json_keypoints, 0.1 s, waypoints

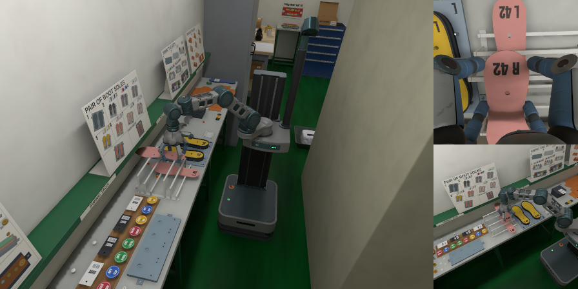R 534 -445 978, 0 0 -100, 69 -73 0, 92, tips 0 -55 158, 57 0 158, 0 56 158, -55 0 158. Base. Camera 1645 -35 1855, -82 -13 -56, -20 98 5
{"arm": {"points": [534.0, -445.8, 1097.8, 495.6, -404.5, 978.0, 572.4, -486.1, 977.7], "thumb": [0.0, -55.0, 157.5], "index": [56.5, 0.0, 157.5], "middle": [0.0, 56.0, 157.9], "ring": [-54.9, 0.0, 157.8]}, "base": [0.0, 0.0, 0.000]}

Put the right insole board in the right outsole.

{"arm": {"points": [533.9, -446.4, 1107.8, 501.1, -409.8, 988.1, 566.9, -480.8, 987.5], "thumb": [0.0, -50.3, 157.7], "index": [45.9, 0.0, 156.6], "middle": [0.0, 47.6, 157.1], "ring": [-47.0, 0.0, 156.9]}, "base": [-0.4, 0.0, 0.000]}
